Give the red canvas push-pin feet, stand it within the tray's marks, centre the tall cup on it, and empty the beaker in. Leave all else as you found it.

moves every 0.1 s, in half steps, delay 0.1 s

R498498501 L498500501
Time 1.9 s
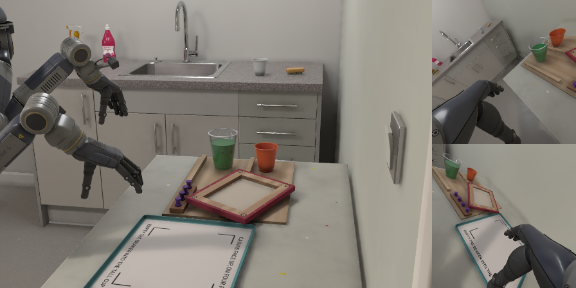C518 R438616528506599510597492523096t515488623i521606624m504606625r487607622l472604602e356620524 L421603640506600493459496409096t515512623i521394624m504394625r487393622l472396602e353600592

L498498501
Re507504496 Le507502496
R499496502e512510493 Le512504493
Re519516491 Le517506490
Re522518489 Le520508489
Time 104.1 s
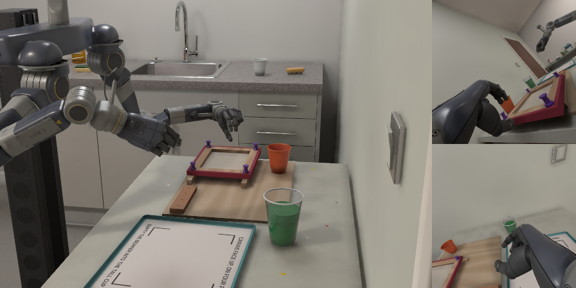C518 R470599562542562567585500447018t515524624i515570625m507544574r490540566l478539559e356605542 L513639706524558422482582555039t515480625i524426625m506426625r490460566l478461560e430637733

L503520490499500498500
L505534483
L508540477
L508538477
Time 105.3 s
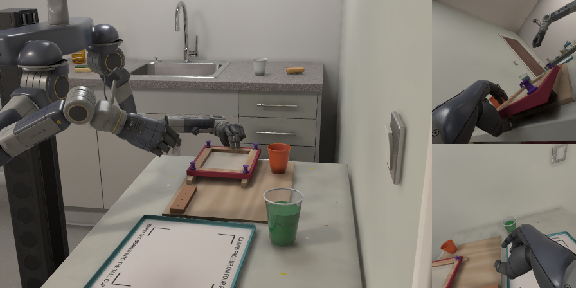C518 R469599562542562567585500447018t515524624i515570625m507544574r490540566l478539559e356605542 L514651693525557422483582555039t515480625i524426625m506426625r490460566l478461560e428640728

L497484497495502495500
L496472501494500492500
L493464502492500490500
L493460502489502489500t500498500
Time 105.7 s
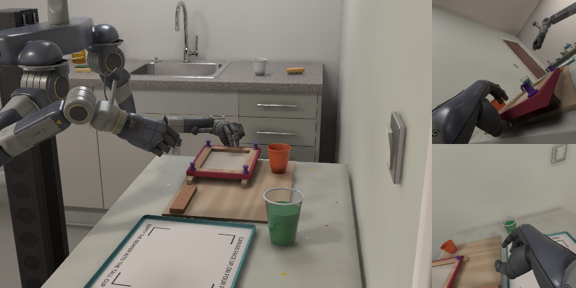C518 R470599562542562567585500447018t515524624i515570625m507544574r490540566l478539559e356605542 L513647691526554420486584552040t515481625i524426625m506426625r490460566l478461560e427640727

L494458500489502487500
L494458498489502487500
L493458496487504486500t500498499
L491460494487504486500
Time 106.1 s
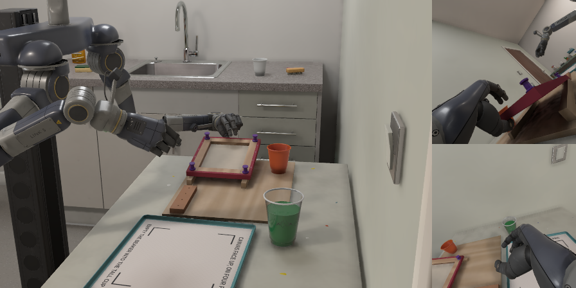C518 R469599562542562567585500447018t515524624i515570625m507544574r490540566l478539559e356605542 L512637691530543415496590544040t515481625i524426625m506426625r490460566l478461560e427640726

L491462494489504487500t500497499
L493468496490504489500
L495478497494502492500
L497488497
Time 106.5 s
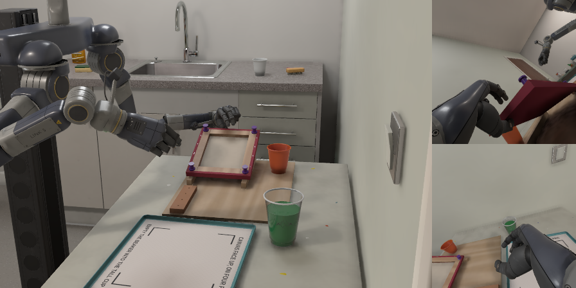C518 R469599562542562567585500447018t515524624i515570625m507544574r490540566l478539559e356605542 L511630689531535411505592538040t515481624i524426625m506426625r490460566l478461560e428640725

hold
L498498501498500499500t500497500
hold
hold
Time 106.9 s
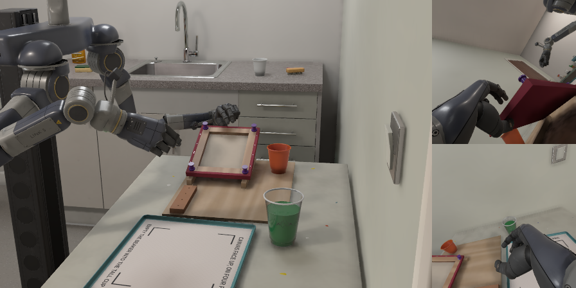C518 R469599562542562567585500447018t515524624i515570625m507544574r490540566l478539559e356605542 L511628689531533411507593536039t515480624i524426625m506426625r490460566l478461560e428641725

Lt500499500i500504500m500504500
Lt500501500i500505500
Li500505500m500505500
Li500505500m500505500
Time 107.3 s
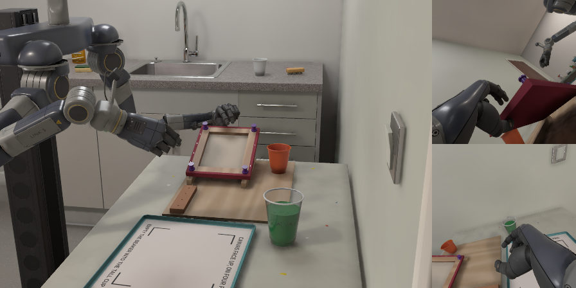C518 R469599562542562567585500447018t515524624i515570625m507544574r490540566l478539559e356605542 L511628689531532411507593536036t515481624i524430625m506430625r490460566l478461560e428641725

Li500505500m500505500
Lt500499500i500505500m500505500
Li500505500m500505500
Li500505500m500505500
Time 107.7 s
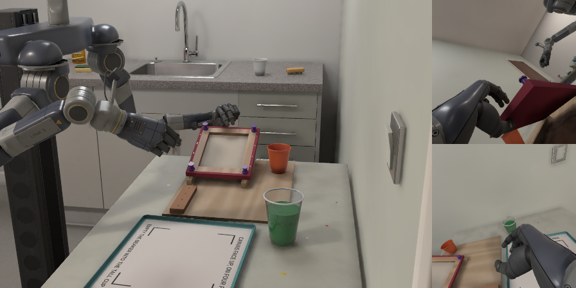C518 R469599562542562567585500447018t515524624i515570625m507544574r490540566l478539559e356605542 L511628689531532411507593536032t515483624i524436625m506436625r490460566l478461560e428641725

Li500505500m500505500
Li500506500m500505500
Li500506500m500505500
Li500506500m500505500
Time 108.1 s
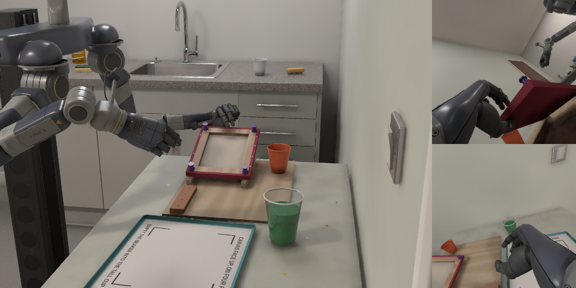C518 R469599562542562567585500447018t515524624i515570625m507544574r490540566l478539559e356605542 L511628689531532411507593536025t515483625i524443626m506443625r490460566l478461560e428641725

Li500506500m500505500
Lm500505500
Lt500492499i499502499m500501499
Lt501481497i498506497m500505497r500500498l501500498
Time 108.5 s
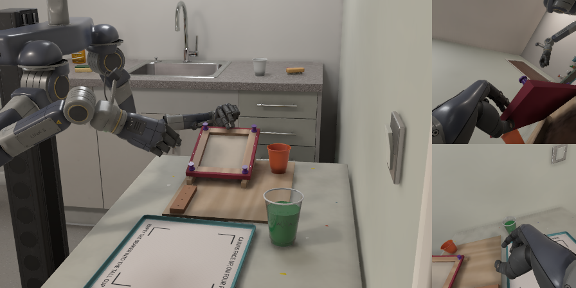C518 R469599562542562567585500447018t515524624i515570625m507544574r490540566l478539559e356605542 L511628689531532411507593536020t515483625i524449626m506448625r490460566l478461560e428641725

Lt502469492i497511494m499509494r500500497l501500497
Lt503464487i496515492m499513492r500500497
Lt503467488r500500497l501500497
Lt503465487i494519492m499515492r500500497
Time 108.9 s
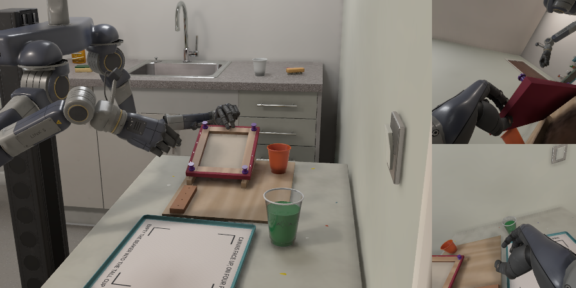C518 R469599562542562567585500447018t515524624i515570625m507544574r490540566l478539559e356605542 L511628689531532411507593536010t515475624i524450625m506449623r490460563l479461557e428641725

Lr500500497l501500498
Li494519491r500500497l500500498
Lt503464486l500500498
Lr500499497l500500498
hold
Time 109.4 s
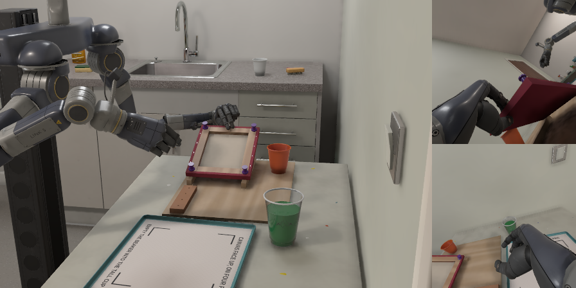C518 R469599562542562567585500447018t515524624i515570625m507544574r490540566l478539559e356605542 L511628689531532411506593536010t515476624i524451625m507451624r491459558l479461553e428641725

Ll500499498
L498498499
L497492495505500497500t504463485r499499499
L496484491509500496500
L494472484514502495500m498513492r499499499l500499499
L492462475518502495500e499498510
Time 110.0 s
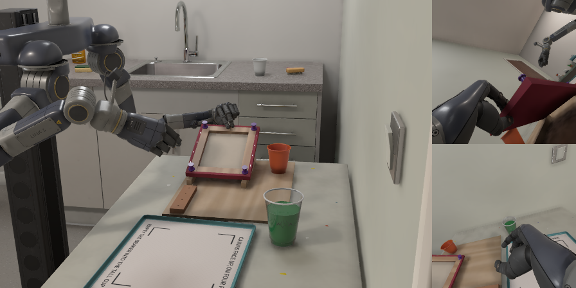C518 R470599562542562567585500447018t515524624i515570625m507544574r490540566l478539559e356605542 L511627688532535412508592539010t516476624i524451625m507451624r490459557l479460552e428641725

L490452466522500494500
L488444461527500493500r500499499l500499500
L485440455531500492500
L486442453531500492500
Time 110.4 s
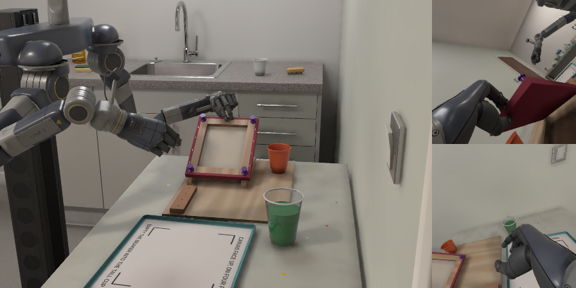C518 R469599562542562567585500447018t515524624i515570625m507544574r490540566l478539559e356605542 L509617681533548419512583554010t516475624i524451625m505451624r490458556l478459551e429640727

L486444451531500492500
L487446449531500492500
L485446448531500492500
L483448448531500492500
